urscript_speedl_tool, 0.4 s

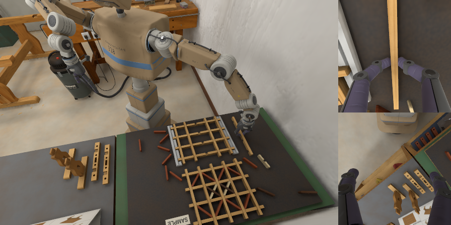R -461 543 614, 0 100 0, 84 0 -54, 126, tips 0 -74 146, 0 74 147. L 413 840 468, 13 99 2, 98 -14 16, 7, tips 0 12 146, 0 -12 147. Base. Camera 881, -3 79 61, 100 4 0

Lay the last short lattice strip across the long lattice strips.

speedl(in_tool([0.000, 0.000, 0.000, 0.00, 0.00, 0.00]), a=5) # right
rq_move(0) # right
set_thumb([0.000, 0.000, 0.000]) # right
set_index([0.000, 0.000, 0.000]) # right
speedl(in_tool([-0.002, 0.005, -0.018, 0.00, 0.00, 0.00]), a=5) # left
rq_move(255) # left
set_thumb([0.000, -0.034, -0.022]) # left
set_index([0.000, 0.043, -0.040]) # left
set_base([0.000, 0.000, 0.000])
